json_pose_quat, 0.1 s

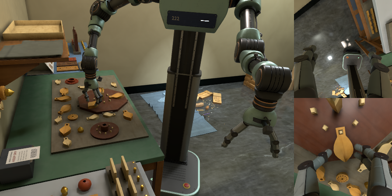R 180 -503 60, 0 0 -100, 33 94 0, 56, tips 0 -37 145, 12 36 146, -12 36 146. L 656 236 262, 0 0 -100, 0 -100 0, 126, tips 0 75 145, 12 -74 147, -12 -74 147. Base. Camera 1282 5 720, -87 -15 -47, -19 98 5
{"right": {"position": [0.180, -0.503, 0.060], "rotation": [0.001, -0.167, -0.986, -0.001], "gripper": 0.056, "thumb": [0.000, -0.037, 0.145], "index": [0.012, 0.036, 0.146], "middle": [-0.012, 0.036, 0.146]}, "left": {"position": [0.656, 0.236, 0.262], "rotation": [0.001, -1.000, 0.000, 0.001], "gripper": 0.126, "thumb": [0.000, 0.075, 0.145], "index": [0.012, -0.074, 0.147], "middle": [-0.012, -0.074, 0.147]}, "base": [0.000, 0.000, 0.000]}

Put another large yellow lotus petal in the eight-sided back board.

{"right": {"position": [0.192, -0.505, 0.073], "rotation": [0.001, -0.150, -0.989, -0.001], "gripper": 0.058, "thumb": [0.000, -0.038, 0.145], "index": [0.012, 0.037, 0.146], "middle": [-0.012, 0.037, 0.146]}, "left": {"position": [0.656, 0.237, 0.262], "rotation": [0.000, -1.000, 0.000, 0.001]}}
